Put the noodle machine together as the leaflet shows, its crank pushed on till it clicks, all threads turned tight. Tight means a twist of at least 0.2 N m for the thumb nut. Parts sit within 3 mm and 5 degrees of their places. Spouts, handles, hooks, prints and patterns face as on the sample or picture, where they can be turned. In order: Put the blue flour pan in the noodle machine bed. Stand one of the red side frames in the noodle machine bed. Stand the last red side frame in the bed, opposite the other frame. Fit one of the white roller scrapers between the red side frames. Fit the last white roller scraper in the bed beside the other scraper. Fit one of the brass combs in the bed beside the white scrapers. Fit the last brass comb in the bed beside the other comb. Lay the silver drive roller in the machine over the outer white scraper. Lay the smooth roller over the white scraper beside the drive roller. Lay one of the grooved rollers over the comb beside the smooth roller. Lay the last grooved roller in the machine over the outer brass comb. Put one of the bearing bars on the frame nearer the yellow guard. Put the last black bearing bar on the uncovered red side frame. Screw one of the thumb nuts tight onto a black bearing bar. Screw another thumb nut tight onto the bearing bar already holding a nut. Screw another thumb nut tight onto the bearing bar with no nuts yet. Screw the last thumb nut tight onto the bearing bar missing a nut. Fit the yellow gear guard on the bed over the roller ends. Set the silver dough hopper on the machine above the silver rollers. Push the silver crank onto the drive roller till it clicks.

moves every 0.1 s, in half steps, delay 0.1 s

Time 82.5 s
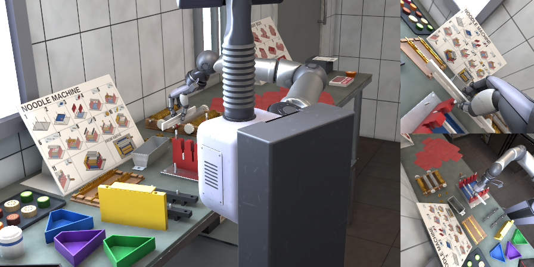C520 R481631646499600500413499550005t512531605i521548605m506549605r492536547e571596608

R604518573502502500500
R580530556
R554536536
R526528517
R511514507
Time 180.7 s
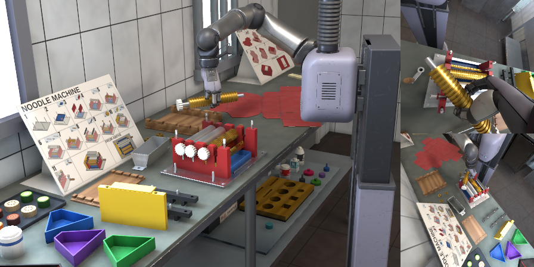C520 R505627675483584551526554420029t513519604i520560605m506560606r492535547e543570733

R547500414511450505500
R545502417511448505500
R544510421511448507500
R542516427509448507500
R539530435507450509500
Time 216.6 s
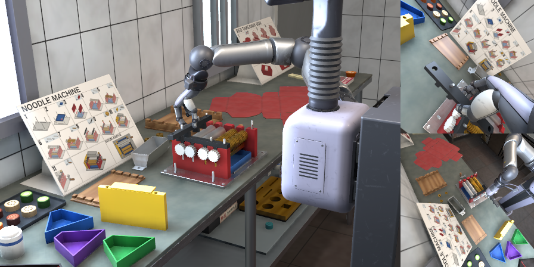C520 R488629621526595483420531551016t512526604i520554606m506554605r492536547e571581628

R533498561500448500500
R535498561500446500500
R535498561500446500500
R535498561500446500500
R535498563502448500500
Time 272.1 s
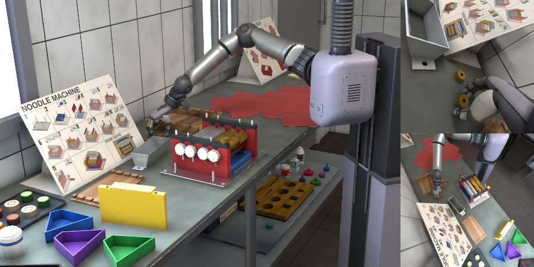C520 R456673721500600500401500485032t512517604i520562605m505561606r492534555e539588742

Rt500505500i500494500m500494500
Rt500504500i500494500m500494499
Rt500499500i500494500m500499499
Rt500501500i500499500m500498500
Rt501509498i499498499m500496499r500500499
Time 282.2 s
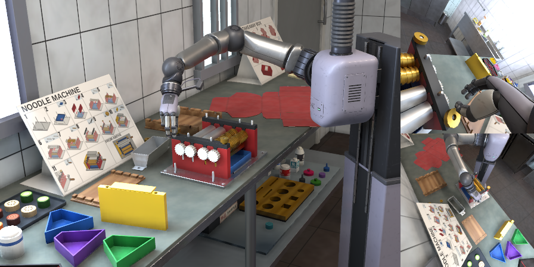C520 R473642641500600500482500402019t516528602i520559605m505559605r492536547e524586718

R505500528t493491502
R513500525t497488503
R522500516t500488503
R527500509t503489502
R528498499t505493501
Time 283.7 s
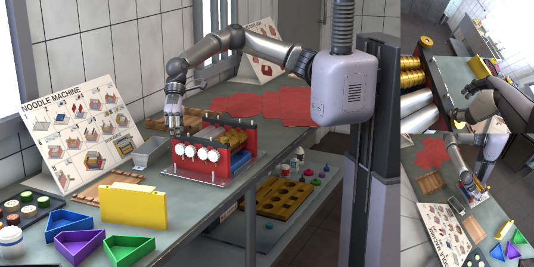C520 R476642641501600500482500402034t521513605i520559605m505559605r492536547e525585719

R472500517t488506499
R480502524t488499500
R491504529t488494500e504512518
R503504528t492491501e507512523
R513502525t495488501
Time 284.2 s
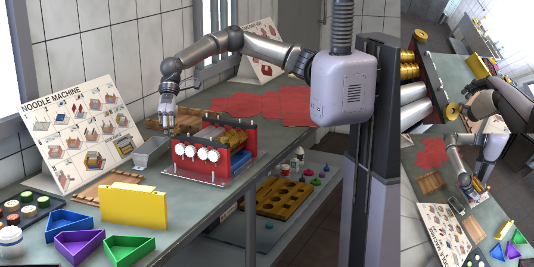C520 R472642644500600500483500402018t508528602i520559605m505559605r492536547e525587720

R522502518t499488502
R527498509t502490502
R528498499t504494501
R525498489t506497501
R520498482t506499501
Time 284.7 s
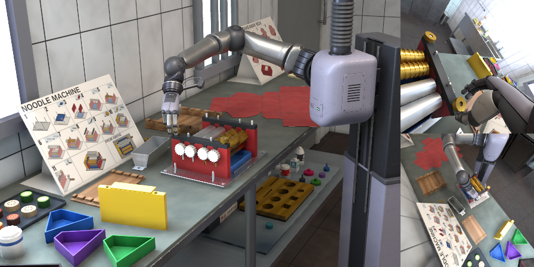C520 R475642647500600500483500402033t507513604i520559605m505559605r492536547e527587724

R516498476t506502501
R505498473t504504500
R497498472t503507500
R489500475t502509499
R482500478t500512499
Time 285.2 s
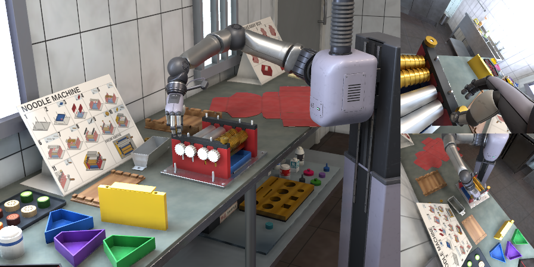C520 R477642643500600500483500402038t515508605i520559605m505559605r492536547e526586721

R474500487t497514498
R470498497t494513498
R471500507t493512498
R471500515
R480500524t489502500
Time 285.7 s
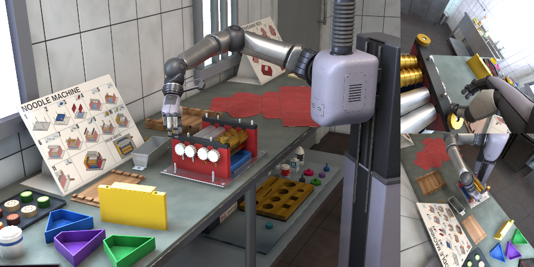C520 R474642641500600499482500402021t521525602i520559605m505559605r492536547e524587719

R493502529t487497501
R505502530t488492502
R513502527t491488502
R522502518t496486502
R525502511500498500500t501486502
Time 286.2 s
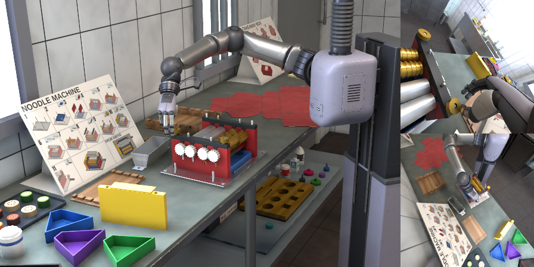C520 R472642645500600499483499402019t505528602i520559605m505559605r492536547e525587721

R530500499500492500500t504489502
R529498491500482500500t507493502
R524498483500476500500t507497501
R518500478500472500500t507501500
R512500477500472500500t505504500
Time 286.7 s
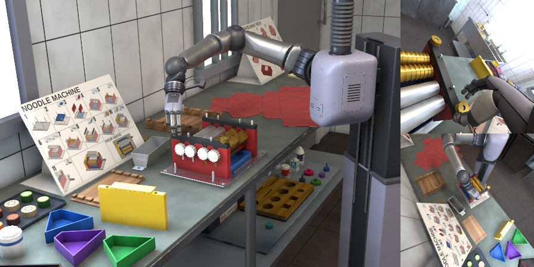C520 R477642646500600499492499400037t509510605i520559605m505559605r492536547e526587723

R507500475500472500500t504507500
R501498476500472500500t503510500
R493500477500470500500t500512499
R486500483500470500500t498513499
R479500488500470500500t494512498
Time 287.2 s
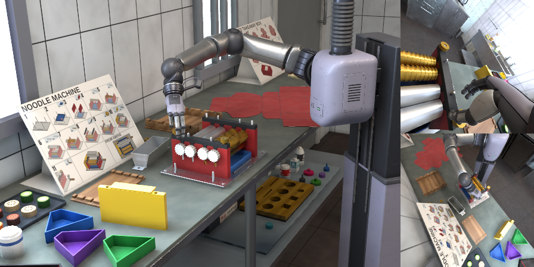C520 R479642642500600500509500400036t518511605i520559605m505559605r492536547e523589718

R469500491500470502500t493511499
R459500494500470502500t490508499
R463502516500470500500t489500500
R478504537500472500500t488496500
R505498550500480500500t495495501i500501500m500501500r500499503
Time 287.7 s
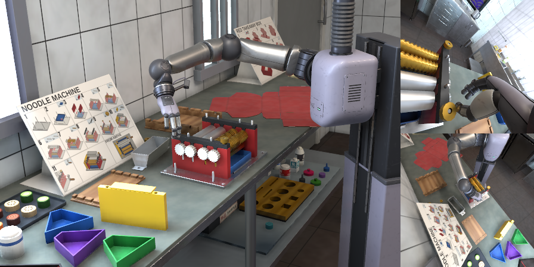C520 R473643641501600500529500404021t514526603i520559605m505559605r492536547e520592710

R527498549t501495501r500499504e513506549
R530496535t504496501r500499505
R520498518500498500500r500499505
hold
hold
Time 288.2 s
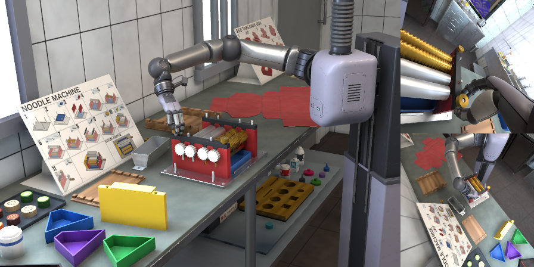C520 R475643650500600500537500407028t512520604i520560605m505559605r492534553e521594716

Rr500500501
Rr500500501
hold
Rt500503500i500496500m500496500
R502498498500502500500t500504500i500495500m500495500
R502498498500506500500i500495500m500495500
R502498500500514500500t500503500i500495500m500500499
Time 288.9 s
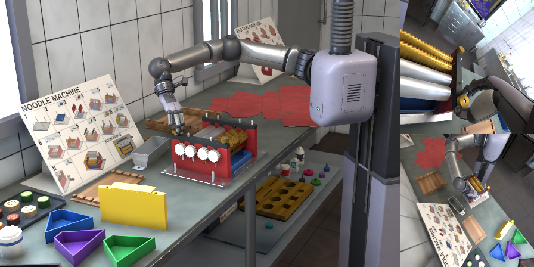C520 R476643649501600500537500407022t513522604i520556605m505557605r492534555e521594716

R502498500500526502500t500504499i499498499m500497499
R502498500500560502500t501514496i499494498m500492497r500500498
R502498498500594502500t502518494i498491497m499489496
R502498498500618500500r500500497
R504498498498626500500t502520493i498489496m499488495e545430541
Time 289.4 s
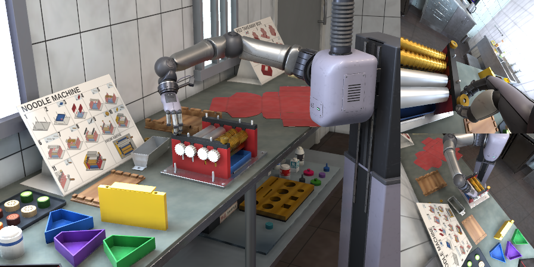C520 R476643650500600501503501400018t513525604i520554605m505556605r492534554e526589724

R502498496496622500500t502522492i498488496m500486495r500500498
R502498496496614500500t502523491i498487496r500500498
R502498496498608500500i498488496r500500498e540366427
R502498496498606500500t502522491i499490496m499488494r500500498e543360391
R502496498498606500500t502518494i499493498m499490496r500500498
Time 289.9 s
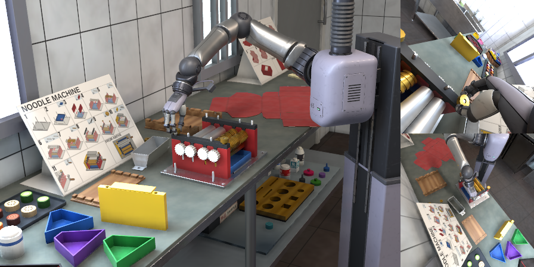C520 R476643649500600500430501428017t512524604i519553605m505555605r492534550e534567718

R500496500498614500500t503521492i499491497m500489495r500501498e543402359
R500496500500624502500t503524491i498490497m500487495
R500498500500632502500t503524490i498489496r500501499e524464365
R500498500502636504500r500501499
R498498500500638502500t502519493i499491497m500489495
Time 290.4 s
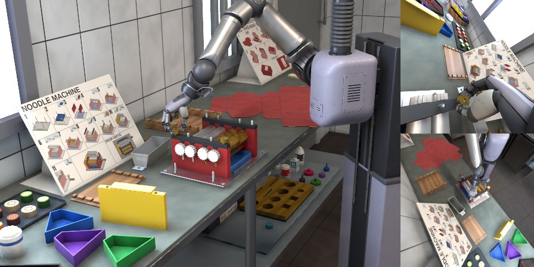C520 R476643649501600500400501492017t512525604i520554605m505555605r492535548e540554696

R500498500500638502500t501516494i499492497m500490496e489528399
R500496500500636502500t501520493i499491497m500489496r500501499
R500498500500636500500t502523491i499491497m500489495
R502498500500636500500t502526490i498490497m500488495e464568429
R502498500500636500500i498491497
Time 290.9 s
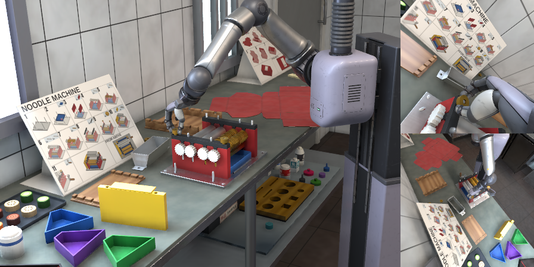C520 R475643649499600500435500576018t512524604i520552604m505554605r492536547e538559675

R504498500500606500500t503525490
R504498500500564500500t504525490
Rt505524491
R504496500500510500500t505517494i499495498m499490496
Rt505520493i499493498m499489495
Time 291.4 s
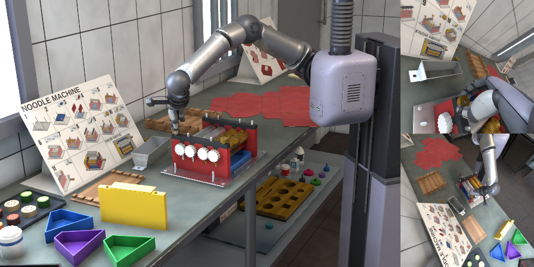C520 R475643649499600500495500600018t511524604i520552605m506555605r492536547e533570667

Rt505523491i499491497m499488494
Rt505525490i499490497m499486494
R504498500500498500500t503517495i499494498m500491497
R504496500500492500500t501504499i499499499m500498499
R504496500500484500500t500499500i499502500m500501500
R504498500500470500500t500498500i500503500m500502500
